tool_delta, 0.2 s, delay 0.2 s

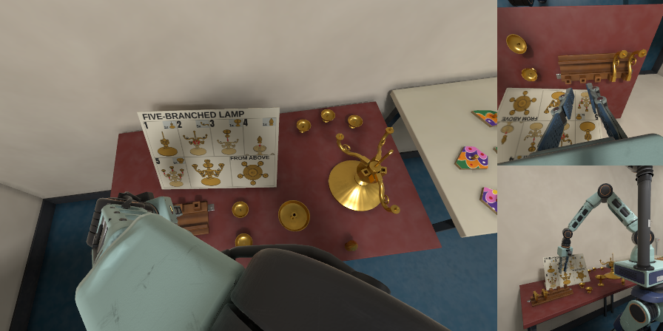R -237 614 148, -10 96 27, -94 0 -34, 32. Base. Camera 814, -4 90 43, 100 4 0

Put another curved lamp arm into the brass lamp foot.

R498567540505479512499
